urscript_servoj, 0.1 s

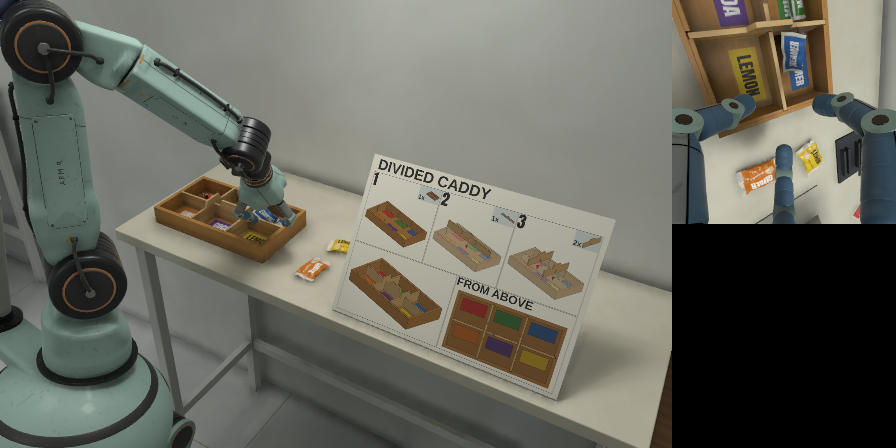R joints 28 -13 136 53 39 -35, 350 -62 945, 46 24 -86, 78 -56 26, 58, tips 0 -37 147, 32 19 146, -32 19 146. Torso joints 150. Base. Camera -459 -827 1647, 67 50 -55, 60 -80 1
servoj([0.4827, -0.2216, 2.3768, 0.9185, 0.6800, -0.6033])
rq_move(151)
set_thumb([0.000, -0.037, 0.147])
set_index([0.032, 0.019, 0.146])
set_middle([-0.032, 0.019, 0.146])
set_torso([0.150])
set_base([0.000, 0.000, 0.0000])

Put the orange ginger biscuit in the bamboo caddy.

servoj([0.6442, -0.1518, 2.4175, 1.1502, 0.6807, -0.8482])
set_base([0.000, 0.000, -0.0001])
